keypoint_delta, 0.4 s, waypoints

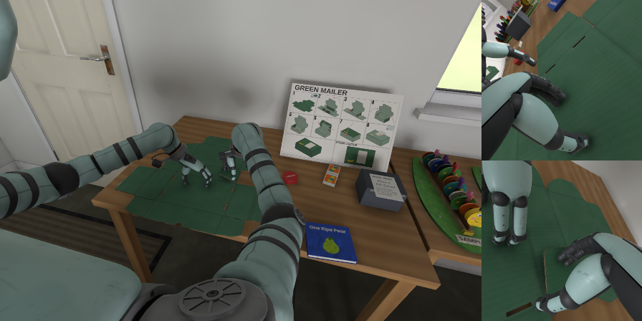R -22 521 649, -2 99 -13, -39 12 91, 58, tips 13 4 105, 17 74 106, 3 75 105. L -136 548 622, 1 100 0, -100 1 7, 55, tips 15 -5 104, 18 -73 105, 4 -73 105. Base. Camera 1323, 2 58 81, 100 -3 0

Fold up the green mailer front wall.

R560455481453496489495499509t500500500i500501499m500500501 L499513501494499500503500499t498499500i500500501m500499500 B500500500
